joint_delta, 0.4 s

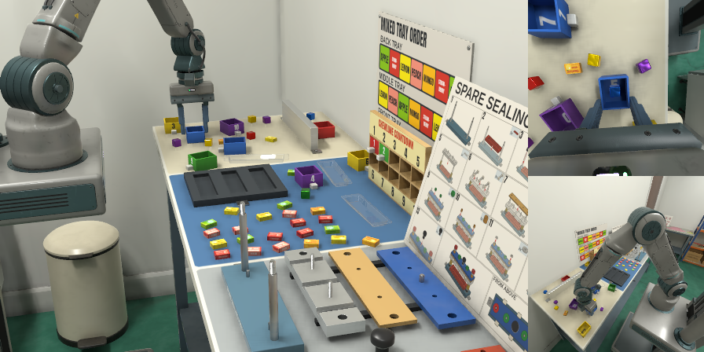R joints -43 35 -2 114 -3 34 137, 408 290 24, 0 -7 -100, -100 6 0, 48. Torso joints 505. Base. Camera 205 -1472 558, 20 91 -36, 97 -22 -3

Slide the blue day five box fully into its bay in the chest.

R500500500501500499500488 B500500500
